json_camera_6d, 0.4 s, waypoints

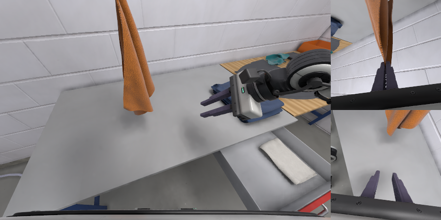R 152 -3 425, -48 27 84, 15 -91 38, 38. L -110 -293 236, 12 -33 93, -99 -10 9, 3. Base. Head 0 48. Camera 1328, 0 -67 -74
{"right": {"position": [0.152, -0.003, 0.425], "rotation": [-0.867, -0.305, -0.395, 0.147, -0.913, 0.381], "gripper": 0.038}, "left": {"position": [-0.110, -0.293, 0.236], "rotation": [-0.066, 0.937, 0.343, -0.990, -0.105, 0.094], "gripper": 0.003}, "base": [0.000, 0.000, 0.000], "head": [0.001, 0.838]}

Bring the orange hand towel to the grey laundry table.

{"right": {"position": [0.063, -0.015, 0.408], "rotation": [-0.571, -0.539, -0.619, 0.185, -0.819, 0.543], "gripper": 0.041}, "left": {"position": [-0.110, -0.293, 0.235], "rotation": [-0.067, 0.937, 0.343, -0.990, -0.106, 0.095], "gripper": 0.000}, "base": [0.000, 0.000, 0.000], "head": [0.000, 0.838]}
